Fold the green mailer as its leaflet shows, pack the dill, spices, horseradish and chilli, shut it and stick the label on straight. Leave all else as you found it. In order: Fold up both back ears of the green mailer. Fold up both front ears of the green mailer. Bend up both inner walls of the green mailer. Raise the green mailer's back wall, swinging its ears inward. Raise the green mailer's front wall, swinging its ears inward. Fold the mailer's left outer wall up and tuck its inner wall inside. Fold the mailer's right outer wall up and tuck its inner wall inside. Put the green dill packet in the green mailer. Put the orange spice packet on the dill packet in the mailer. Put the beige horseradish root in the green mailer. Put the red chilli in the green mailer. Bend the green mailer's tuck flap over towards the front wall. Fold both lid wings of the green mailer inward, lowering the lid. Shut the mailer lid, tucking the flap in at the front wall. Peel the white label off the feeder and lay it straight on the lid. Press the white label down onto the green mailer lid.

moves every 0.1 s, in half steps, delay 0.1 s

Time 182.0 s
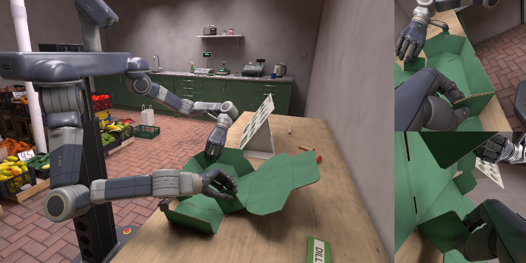C520 R528608395586550492514490598000t515542624i520554626m506554626r488547621l472549610e410603381 L515610467470595496528512595000t516460623i520447624m506448625r488449622l472448609e487575547

R493504505497498493500
hold
hold
R492510497500506500500 L500508498500506498500t501472486i500509495r501506497
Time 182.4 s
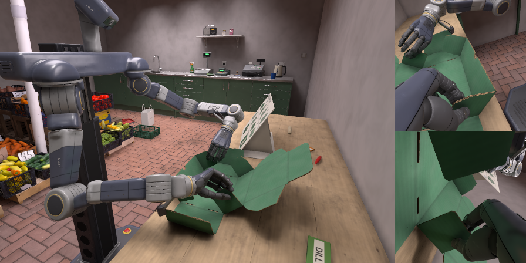C520 R527607395590543491514492599000t515542624i520554626m507554626r488547621l472549610e406606385 L516610466462592499527512596000t516460623i520447624m506448625r487449622l472448609e491573543

R488514490500514500500t503528486i499480490 L503510494500514498500t501474487i500508496
R483514495t504527487i499480491 L509514494502510500500t501475488e518486477
R479512504500502502500t504526488i499481492 L518520493i500508497r501505498
R476514508i497482492m498489493 L520526491t500477489i500507497
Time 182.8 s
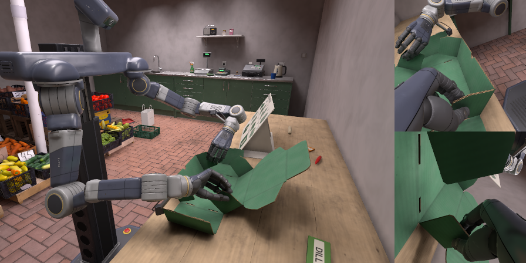C520 R524607394590542485520491598000t515541624i522553626m507553626r488547621l472549610e403608390 L518611465461592502533512594000t517459623i521447624m507448625r488449622l472448609e494571538

R476514510m498489494 L519528493
R478516512499502504500 L517532495
R478516512t505527487i497484492m501491495 L515532497501500496500t499479490r501507496
R476518512499502504500 L508526501
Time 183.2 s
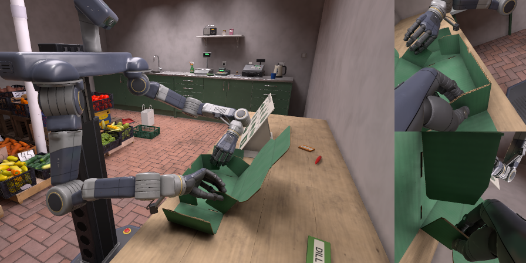C520 R520608395589541483522492597000t513540624i523552626m503552625r488547621l472549610e400610397 L522614463461592502533512594000t517458622i522446624m507447626r488449622l472448609e496571534

R476520510499504506500
R478520512497506506500t507528487m501491496 L497512504t499480491m498513492
R480518511497506506500
R486516508
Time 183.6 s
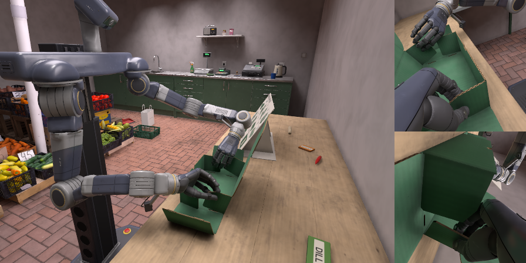C520 R516610397589541480525493597000t512540624i524552625m504553625r488547621l472549610e397611404 L523616463461592502534512593000t517459622i522446624m505448626r487449622l472448609e496571533

Rt509527487m501491496 Li499507497m503509495
hold
hold
Lt498480491m501511494
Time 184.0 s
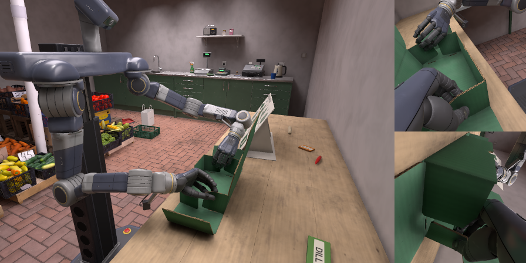C520 R515610398588542478527494596000t513540624i524552625m503553625r488546621l472549610e396612408 L523616463461592502534512593000t517459622i521446624m503448625r487450621l472448609e496571533

R493514503501500504500 L497512504
R487520506501502506500t510528487i496483492 L498514502
R484524507499504508500 L498516502
R484526507499506508500
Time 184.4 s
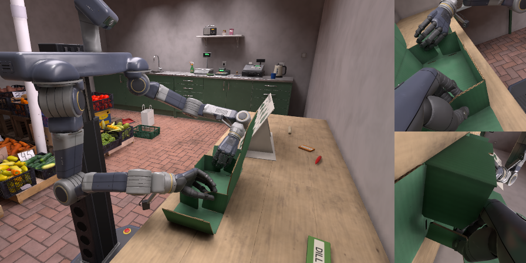C520 R514611398588541477528495596000t513540624i522552625m503553625r487547621l472549610e396612410 L523616463461592502534512593000t516459622i521446624m501448625r487450621l472448609e496571533

R487530506499506508500i501485494m501492497
R489532504501506508500
R493532503501504508500t504529486
R495532503
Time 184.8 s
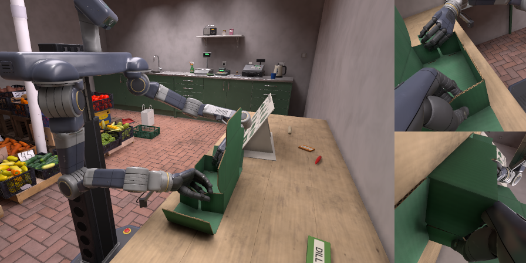C520 R511612400586542472533496594000t515540624i525551626m504553625r488545620l472549610e395612418 L523616463462592502534512593000t516459622i521446624m501448625r487450621l472448609e496571533

hold
Ri493487493
Lt498480492
L498510502
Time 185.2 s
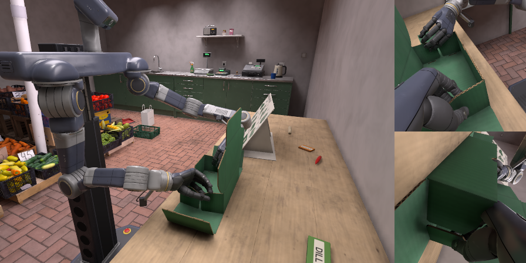C520 R511612399586543471534497594000t514540624i522552625m503553625r487545620l472549610e395612419 L523616463462592502534512593000t516459623i521446624m501448625r487450621l472448609e496571533

L498504500
L498504500t498490496i500503499m502506497r501503499
L498504500t500500499i500501500m500501500r500501500
Lt500501500i500498500m500499500r500499500l500498500
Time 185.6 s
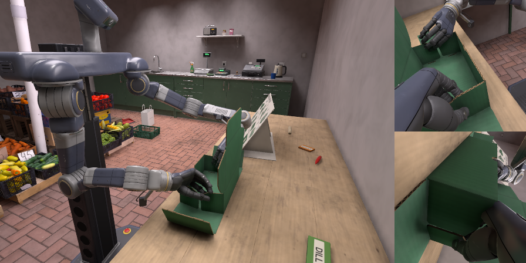C520 R511612399585543471534497594000t514540624i521552625m503554626r487546620l472549610e395612419 L523616463462592502534512593000t516460623i521445624m501448626r488449622l472448609e496571533

Lt500502500i500497500m499497500r500497499l500497500
Lt500502500i500496500m499496499r500495500l500495500
R495532503499498504500 Lt500508500i500491501m498487500r500491500l499490500
Lt500510501i500491501m501489500r500486501l500488500
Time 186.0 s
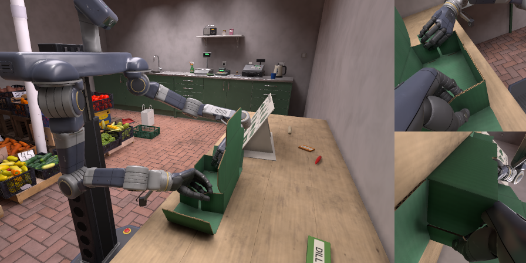C520 R511612399585543470534497594000t514541624i521553625m503554626r487546621l472549610e394612419 L523616463462593502533511594008t516464623i521440624m500442625r487444621l472442609e496571533

Li500495501m503491500r500490500
Lt499504501i500498501r500494500l501494500
Lm502499500
L500482498i500499500
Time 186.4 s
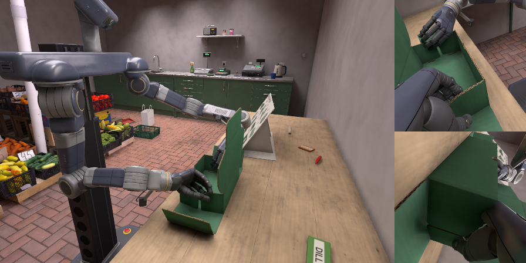C520 R511612399585543470534497594000t514541624i521553625m503554626r487546621l472549610e394612419 L523616463462593502533511594024t515472624i521434625m503433625r487433622l473432609e496571534

L504450499l500499500
L509426497e518464503
L509422497e520458502
L510430502498498500500t500509500i500492500m500492500r500492500l500492500
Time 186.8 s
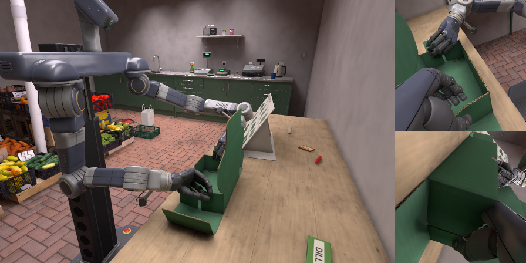C520 R511612399585543470534497594000t514541624i521553625m503554626r487546621l472549610e394612419 L525603463463593502533511594024t515472624i521434625m504433625r487433622l473431609e498565535

L512444510494494497500t500513500i500487500m500487500r500488500l500487500
L516464523491488494500r500489500
L520484538483482491500
L522496549479476490500
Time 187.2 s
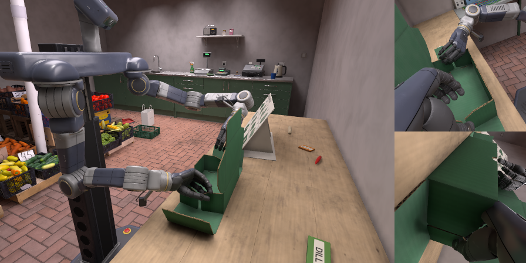C520 R511612399585543470534497594000t514541624i521553625m503554626r487546621l472549610e394612419 L528594468467594492526517595049t515485624i521421625m504421625r487421622l472419609e496564542

L523502553478474488500e455532561
L523504551478474488500e451532556
L523506551478474488500
L524506549478474488500
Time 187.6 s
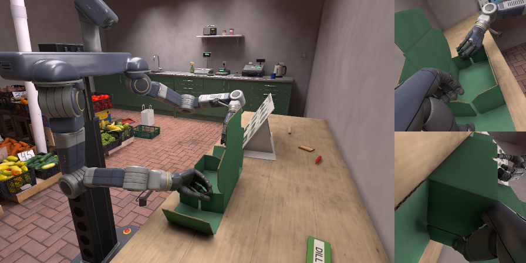C520 R511612399585543470534497594000t514541624i521553625m503554626r487546621l472549610e394612419 L533595478478594473511530595050t515485624i521421625m504420625r487420622l472418609e488570551

L522504549478474488500
L522506551478474488500
L523508551478474488500
L522514549478474488500t500503500i500497500m500498500r500497500l500497500e447536511
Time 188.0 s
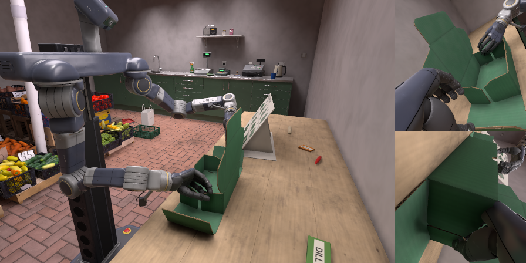C520 R511612399585543470534497594000t514541624i521553625m503554626r487546621l472549610e394612419 L540596490497587452494548587050t515485624i521421625m504420625r487420622l472418609e473582558

L517522544478476488500
L512536535479478490500i500498500
L508552524481482493500
L503568515483486495500
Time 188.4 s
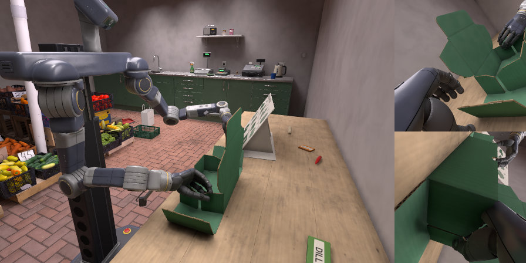C520 R511612399585543470534497594000t514541624i521553625m503554626r487546621l472549610e394612419 L544604498512578439484563576055t515488624i521418625m504419625r487418622l472415609e462591556

L500580510481486495500
L499568506484490497500e478526478
L498532502494496499500
hold
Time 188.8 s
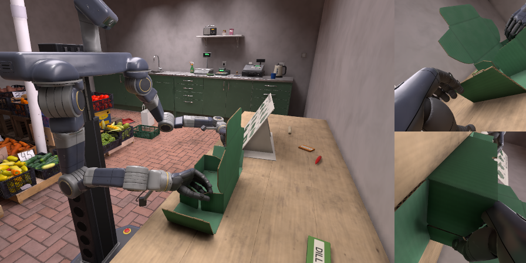C520 R511612399585543470534497594000t514541624i521553625m503554626r487546621l472549610e394612419 L544616500519571432481571568055t515488624i521418625m504419625r487418622l472415609e457597551

hold
hold
hold
hold
L501498494
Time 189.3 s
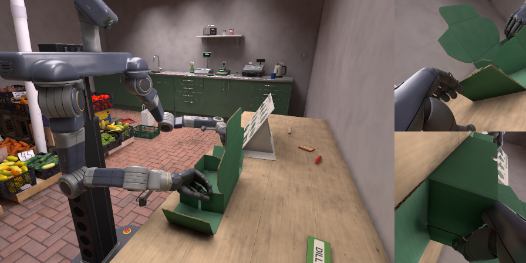C520 R511612399585543470534497594000t514541624i521553625m503554626r487546621l472549610e394612419 L544616500519571432481571568055t515488624i521418625m504419625r487418622l472415609e457597551

hold
hold
hold
L490502478496500499500
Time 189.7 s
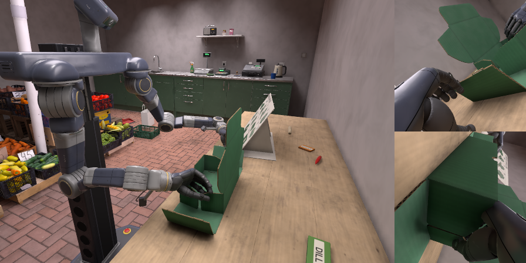C520 R511612399585543470534497594000t514541624i521553625m503554626r487546621l472549610e394612419 L544616499519571432481571568055t515488624i521418625m504419625r487418622l472415609e457597551

L481504456492498497500
L477504445491498496500
L477504447489498496500
L475504449487496496500
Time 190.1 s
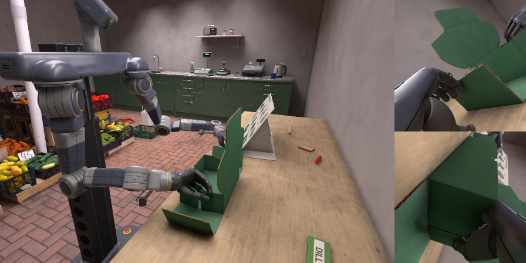C520 R511612399585543470534497594000t514541624i521553625m503554626r487546621l472549610e394612419 L541617490521566428482575564055t515488624i521418625m504419625r487418622l472415609e454601547

L474504451488496498500
L477504459490498498500e472516477
L480504466494498497500e476512484
L486502477i500499501
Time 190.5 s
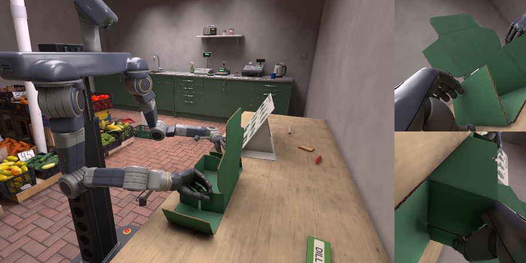C520 R511612399585543470534497594000t514541624i521553625m503554626r487546621l472549610e394612419 L536617480525559423482581556053t514486624i521419625m504419625r487418622l472415609e446606539

L492500486498500500500t501502500
L495492491496502499500t502503500
L495484491496504499500
L496474489494508499500t504500500
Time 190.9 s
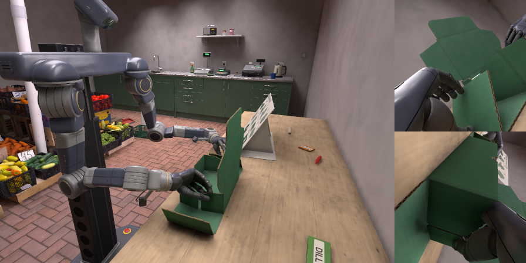C520 R511612399585543470534497594000t514541624i521553625m503554626r487546621l472549610e395612419 L535616479525558422483582555057t512490624i521418626m504419625r487418622l472415609e445607538

L494466489492510499500
L491460482488516498500t504492500i500501499m500501500r500506500l500506500
L490454474486522498500t504483500i500505499m501503500
L490460466488526498500t505472498i500510499m501506499
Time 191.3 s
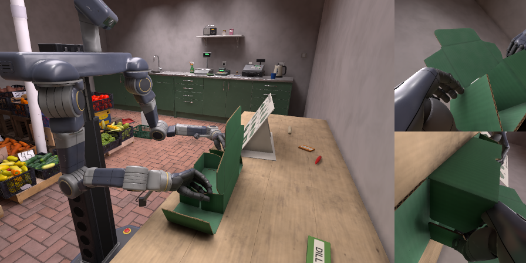C520 R511612399585542470534497594000t514542624i521554626m503553625r488543619l472549610e394612419 L534607477517552416490586551061t509496623i521419625m504420625r487422622l472420609e451605541

R499532506 L489470457492530501500t507469497i500510499
L489480449500532502500t508477499i500506500m500502500
L487488445506530501500t509490500i500497500m500498500e558470506
L490496454512526500500t504511502i500493501m500497501r500497500l500497500
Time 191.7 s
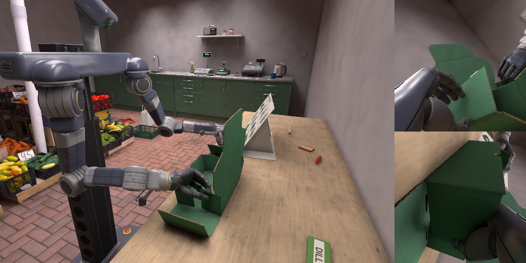C520 R510612400585543470534497594000t514542624i521555626m503554626r489542618l472549610e394612420 L531603470501551414500586551033t512473622i521427625m504424625r487423622l472421609e459601542

L491504458518524499500t503521502i500490500m500493500r500493500l501495500
L489510457521524498500t503522501
L489508461521522496500t502514500i500495500l500496500
L488508463521520496500i500497500m500499500
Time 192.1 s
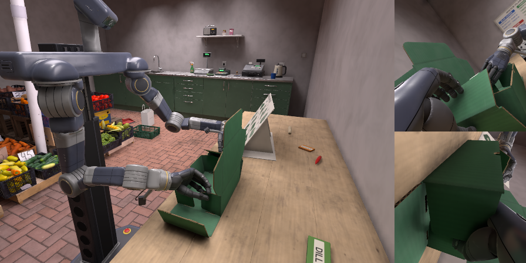C520 R510612400585543470535497594000t514542624i521555626m503554626r489542618l472549610e394611420 L529603461486563423512578561062t516494624i521417625m504417625r487417622l473416609e471594543

L489508468521516496500
L494506479515510497500t500498500
Lt500495500i500501500
Lt499493500i500502500m499500501
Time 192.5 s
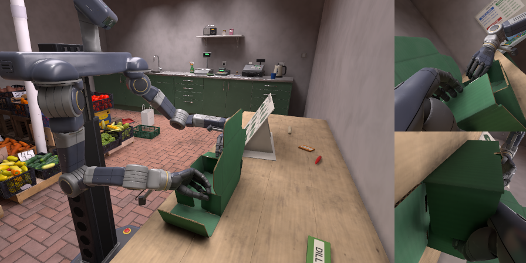C520 R510612400585543470535498594000t514542624i521555626m503554626r489542618l472549610e394611420 L527605457481572434520569569069t516499624i521415625m504416625r487417622l472414609e478589541

Lt499491500
Ri499481492 L500498498t499490500
Rt505528486m501490495 L508486514t499490500m500502500
L517470529t499490501e509484518
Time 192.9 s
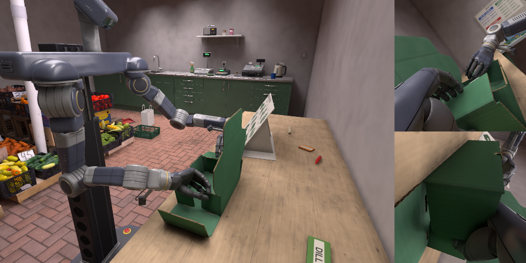C520 R510612400585543470535498594000t514542624i520555626m503554626r489542618l472549610e394611420 L527605457481572434520569569064t516495624i521417625m503416626r487417622l472414609e478589541

L517452529t499492500e512478522
L511438520t500494500e511478518
L503432507m500499500e510480514
L500438498502498500500t500495500i500504500m500505499r500504500l500504500e508484514
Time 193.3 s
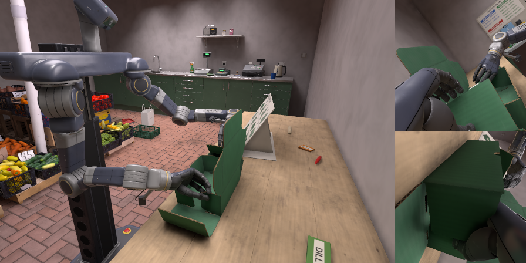C520 R510612400585543470535498594000t514542624i519555626m503554626r489542618l472549610e394611420 L530591463481572433520569569054t515486624i521417625m504417626r487417622l472414609e481584546

L493452493504492503500t500489500i500512500m500513499r500512500l500512500e495494515
L487468492506486503500t500489500i500512500m500512500r500512500l500511500e482504519
L480486488508478503500t500490500i500512500m500512500r500512500l500511500e470514523
L475496483511472506500t500498500i500501500m501500500r500506500l500505500
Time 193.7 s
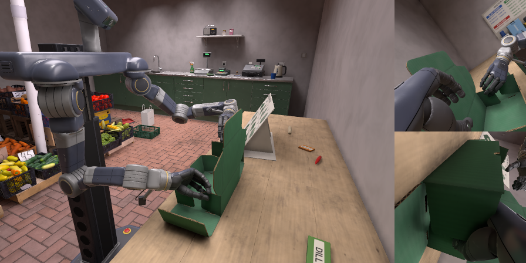C520 R510612400585543470535498594000t514542624i519555626m503554626r489542618l472549610e394611420 L528584463485574435514567573032t515476624i521428625m504429625r487428622l472426609e479583549

L471502481513468506500t501489497i500506499m501503499r500504500l500505500
L471508481513466506500t501500500i500501500m500501500
L471510481511468506500t501490497i500507498m500505499
L473510483511470504500t500503502i500501501m500502501
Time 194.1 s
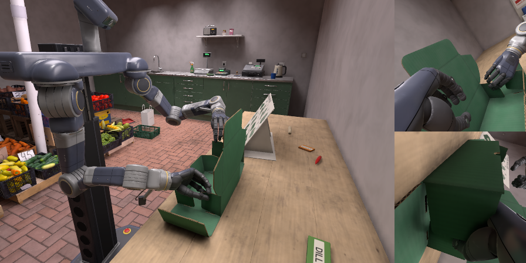C520 R510612400585543470535498594000t514542624i519555626m503554626r489542618l472549610e394612420 L521585459498580440489559580020t516469623i521434625m504434625r487434622l472432609e467589554

L475510483513470504500t500496499i500503500m500501500e472502521
L475512481513470506500t501486496i500508498m500504499e480498521
L473512481511472506500t499504501i500499500m499500500
L473510483511472506500m500499501
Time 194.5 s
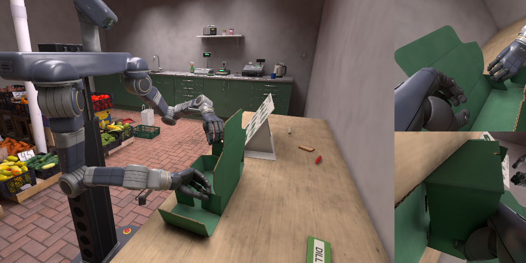C520 R510612400585543470535498594000t514542624i519555626m503554626r489542618l472549610e394612420 L516588456507585448471552580007t516460621i521440624m504437624r487434622l472432609e463589558

L475510483513470504500t499511503m500498501
L475512481513470504500
L475512479511470506500
L477510482511470506500
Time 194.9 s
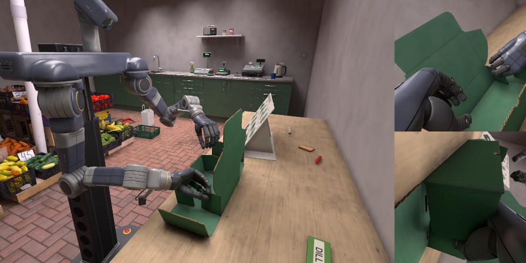C520 R510612400585543470535498594000t514542624i519555626m503554626r489542618l472549610e394612420 L510590453514590459449542575022t515471625i521435625m504435625r487434622l472432609e461593555

L477510482513470504500
L477512482513470504500
L479512482513470506500
L479512482513470506500
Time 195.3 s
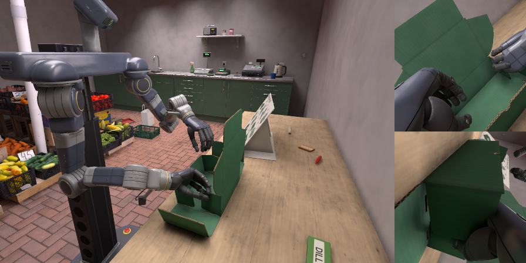C520 R510612400585543470535498594000t514542624i519555626m503554626r489542618l472549610e394612420 L504593450518594471432533565022t515471625i521435625m504435625r487434622l472432609e464598544

L477512482513470504500
L475512481513468504500
L475516481513468506500e540494434
L477522480513470506500
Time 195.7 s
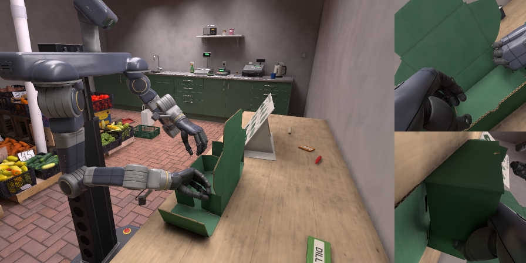C520 R510612400585543470535498594000t514542624i519555626m503554626r489542618l472549610e394612420 L499595447519597483418526552022t515471625i521435625m504435625r487434622l472432609e469599534

L486530485510478502500
L495540491506488501500
L505550493
L512558492
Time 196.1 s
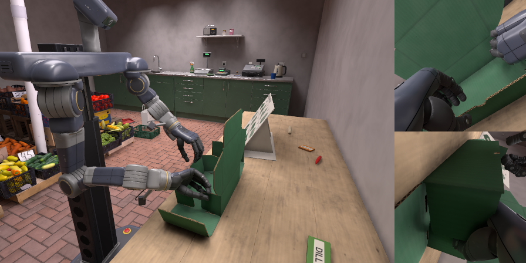C520 R510612400585543470535498594000t514542624i519555626m503554626r489542618l472549610e394612420 L497602445519598491411521541022t515471625i521435625m504435625r487434622l472432609e472599526

L512560492e469512527
R502530498 L512558492e475508524
R499526496503498507500 L511558494e476508520
R497520491504500511500 L511554494t500495500i500503500m500504500r500505500l500505500e481506517
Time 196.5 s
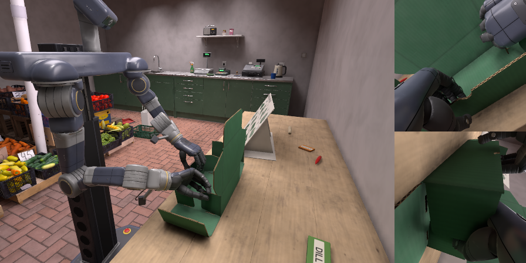C520 R510612400584544470535498594000t514542624i519555626m503554626r488542618l472549610e394612419 L500617443519598492411521541022t515471625i521435625m504435625r487434622l472432609e464603531

R498516489506502513500 L507532495t500494500i500504500m500505500
R496512489508502514500 Lt500494500i500504500m500505500r500506500l500506500
R496510489507502516500 Lt500495500i500504500m500505500r500506500l500506500
R495506491505502515500 L500500500500500502500t500495500i500504500m500505500r500506500l500506500
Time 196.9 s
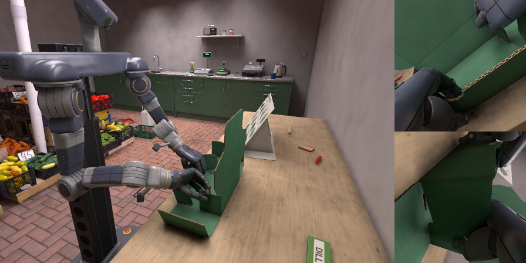C520 R509612398580551469537497593000t514542624i519554626m503554626r488543619l472549610e395612414 L501621443519598492411521541011t515466625i521439625m504441626r487441622l472439609e462603532

R497508495504502511500 L502500498505500509500t500500499i500504500m500505500r501506500l501506500
R496510499 L505500497507500516500i500505500m500506499r501506500l501506500
L503500496509500520500t500502500i500505500m500506500
L504500499511500520500i500505500
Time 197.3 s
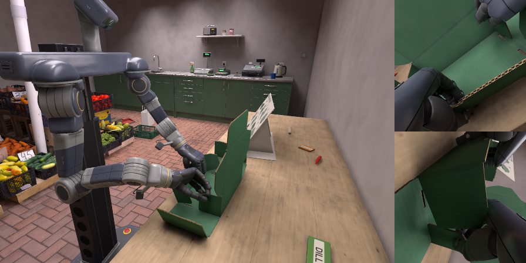C520 R509611397578554469539497592000t514542624i519554626m503554626r488543619l472549610e396612412 L501621443511599495410512542006t515466624i521444625m504446625r488447622l473446610e464603530

L502500498511500520500i500504500m500501499l500501500
L502502498510500522500t501488496i500505498m500503497r500503499l500502500
L502504498510500522500t503476491i499510495m501507496r500504498
L502502498510500522500t504471486i499514492m501510495r501506497
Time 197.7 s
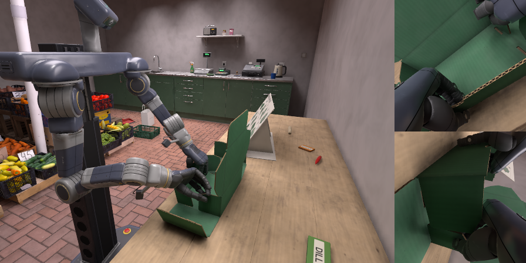C520 R509611397578554469538497592000t514542624i519554626m503554626r488543619l472549610e396612412 L502621442493600503410492542000t515462623i521448625m504447625r487447622l473449610e473599524

L504502499510498522500t503475488i499514493
L504502499509498520500t503475488i499515493m500511495l500501500
R498514502498498498500 L502502500506500511500
R496514501495498491500
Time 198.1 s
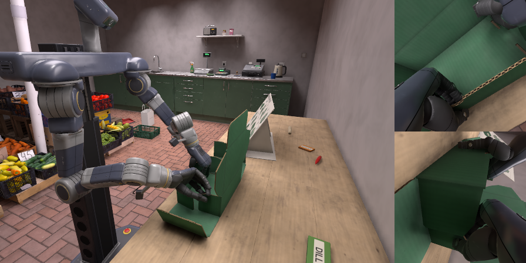C520 R509611397580552469538497592000t514542624i519554626m503554626r488543619l472549610e395612414 L502621442480598509412478542000t514461623i517448624m503447625r488448622l472450610e478596520

R496516501494500489500
R498516502492500488500
R498522502e502496537
R498528500e502498523
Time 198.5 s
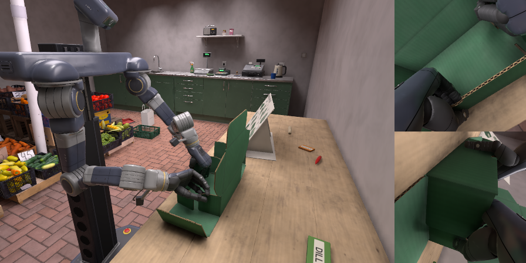C520 R509612397584542467538497593000t513542624i519554626m503555626r488543620l472549610e394611424 L502621442480598509412478542000t514461623i517448624m502447625r488448622l472450610e478596520

R498530500e501500508
Re498500502 L500502502
hold
R502528500
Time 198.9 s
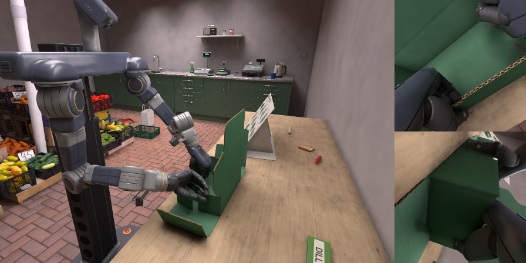C520 R508612397584543467538497592000t513542624i519554626m503555626r488543619l472549610e395611425 L502621442480598509412478542000t514461623i517448624m502447625r488448622l472450610e478595520

R502528500500500502500 L500502502500498500500
L497502504494498489500
L497502506490498478500t502481492i503512495m502508496r500504498e473520526
L497502504491498482500t500493498i501503499m501502499r500501500
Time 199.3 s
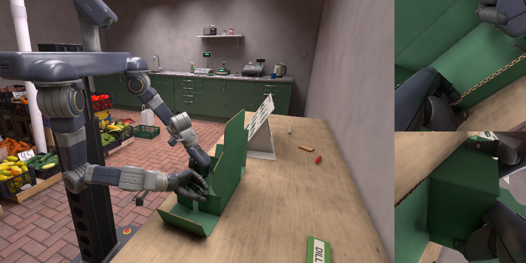C520 R508612397584543467538496592000t513542624i519554626m503555626r488543619l472549610e395611425 L502621442489599505410488543000t514461623i518449624m502448625r488448622l473450610e475598523

Lt500501500i499499500m500499500r500499500l500499500
Lt500502500i498498500m499497500r500498500l499498500
Lt500503500i499497500m499496500r500497500l499497500
Lt500504500i499496500m499496500r500495500l499497500
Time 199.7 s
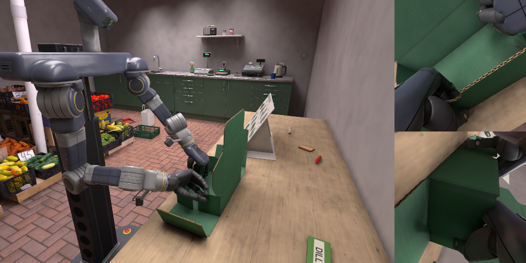C520 R508612397584543467538496592000t513542624i519554626m503555626r488543619l472549610e395611425 L502622442492600503410491542004t515464623i517446624m502445625r488446622l472448610e473599524

L500500500t500509500i500488500m500488500r499485501l500482500
Lt500507501i502490501m500490500r500488501l500484500
Li502493501r500493500l501489499
Li503497501m502498500r501499499
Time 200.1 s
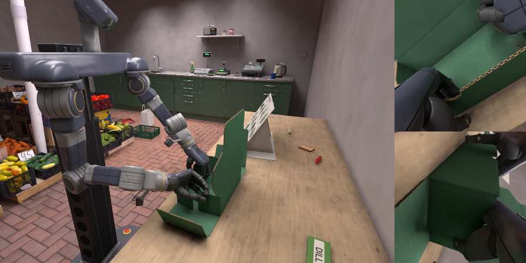C520 R508612398584543467538496592000t513542624i519554626m503555626r488543619l472549610e395611425 L502622443492600503410491542023t514472624i519435625m502434625r487433623l472432610e473599524

L500492498t501501500r500500499
L500456498
L500418498
L500402498e556456469
